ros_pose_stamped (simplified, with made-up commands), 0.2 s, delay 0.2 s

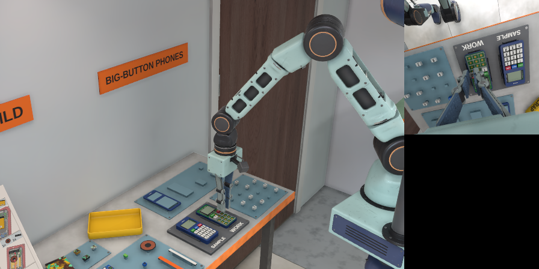R 410 255 53, 0 0 -100, -17 98 0, 12. Base. Camera -467 1121 898, 67 -59 -44, -66 -75 0
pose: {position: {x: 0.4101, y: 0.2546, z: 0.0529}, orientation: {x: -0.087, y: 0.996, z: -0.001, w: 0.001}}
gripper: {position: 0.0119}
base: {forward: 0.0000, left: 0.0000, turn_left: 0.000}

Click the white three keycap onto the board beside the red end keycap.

pose: {position: {x: 0.4090, y: 0.2575, z: 0.0489}, orientation: {x: -0.087, y: 0.996, z: 0.001, w: 0.000}}
gripper: {position: 0.0001}
base: {forward: 0.0001, left: 0.0001, turn_left: 0.000}
